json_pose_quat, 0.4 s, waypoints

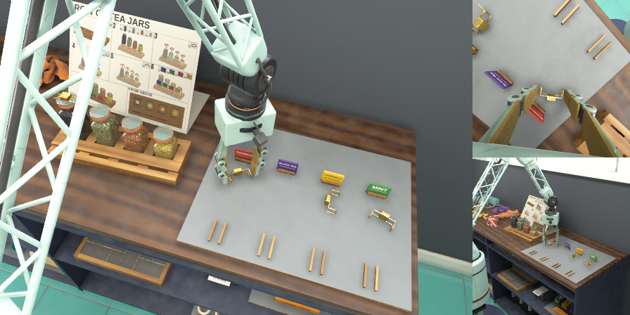R 618 -225 865, 0 0 -100, -60 80 0, 77. Base. Camera 50 -351 1656, 60 15 -78, 29 -96 4
{"arm": {"position": [0.618, -0.225, 0.865], "rotation": [0.001, 0.314, -0.949, -0.001], "gripper": 0.077}, "base": [0.000, 0.000, 0.000]}

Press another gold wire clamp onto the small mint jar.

{"arm": {"position": [0.617, -0.225, 0.860], "rotation": [0.000, 0.314, -0.949, 0.000], "gripper": 0.076}}
